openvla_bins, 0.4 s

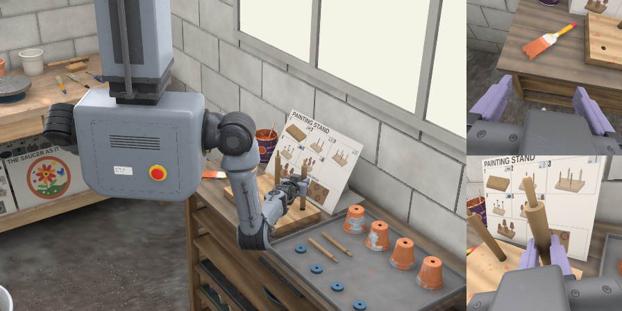R 264 96 2472, 43 -20 88, 90 20 -39, 21. L -268 9 2649, 65 36 67, 54 41 -74, 94. Base. Camera 2300, -1 -88 -48

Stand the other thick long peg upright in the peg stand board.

128 132 130 128 128 129 4 128 128 128 128 128 128 255 128 128 128
